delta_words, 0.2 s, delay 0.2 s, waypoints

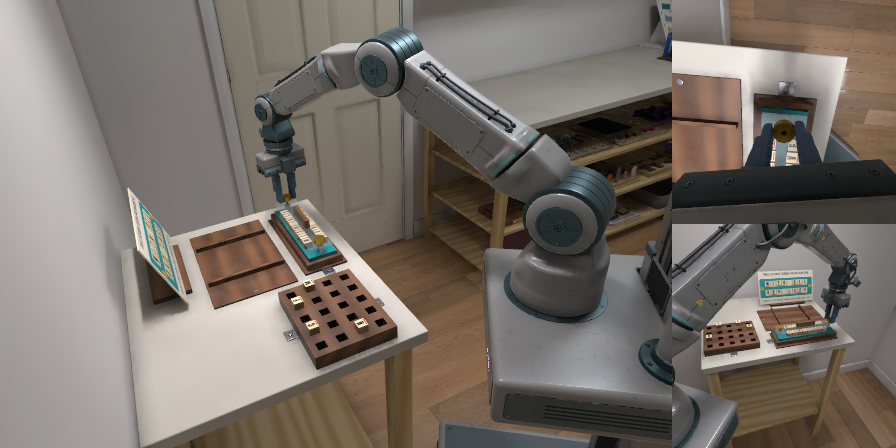R -171 540 1069, -1 100 -1, 83 1 56, 25. Base. Camera 615, -4 51 86, 100 8 0

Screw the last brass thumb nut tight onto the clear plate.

R down 6 tipaway 0 close 25 B500500500
